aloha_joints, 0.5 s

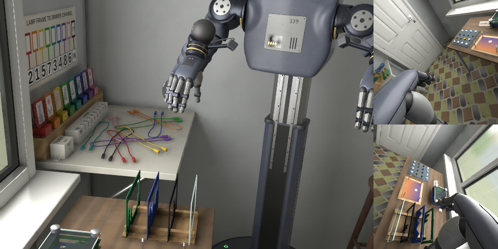R joints 23 22 -21 136 16 -114 33, 444 -173 292, 0 0 -100, 100 0 0, 96, tips 15 -12 123, 21 106 124, 4 106 125, -13 107 122, -28 104 102. L joints 17 45 2 139 45 -107 33, 421 292 331, 0 0 -100, -100 0 0, 96, tips 15 12 123, 21 -106 124, 4 -106 125, -13 -107 122, -28 -104 102. Torso joints 825. Base. Camera 1497 329 646, -85 -41 -34, -45 89 5
[0.293, 0.780, 0.036, 2.432, 0.781, -1.871, 0.572, 1.00, 0.015, 0.012, 0.123, 0.021, -0.106, 0.124, 0.004, -0.106, 0.125, -0.013, -0.107, 0.122, -0.028, -0.104, 0.102, 0.409, 0.381, -0.360, 2.380, 0.285, -1.998, 0.575, 1.00, 0.015, -0.012, 0.123, 0.021, 0.106, 0.124, 0.004, 0.106, 0.125, -0.013, 0.107, 0.122, -0.028, 0.104, 0.102, 0.825, 0.000, 0.000, 0.000]

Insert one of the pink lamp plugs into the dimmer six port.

[0.302, 0.777, 0.025, 2.431, 0.776, -1.875, 0.577, 1.00, 0.015, 0.012, 0.123, 0.021, -0.106, 0.124, 0.004, -0.106, 0.125, -0.013, -0.107, 0.122, -0.028, -0.104, 0.102, 0.405, 0.386, -0.353, 2.384, 0.289, -1.996, 0.573, 1.00, 0.015, -0.012, 0.123, 0.021, 0.106, 0.124, 0.004, 0.106, 0.125, -0.013, 0.107, 0.122, -0.028, 0.104, 0.102, 0.825, 0.024, -0.002, -0.196]
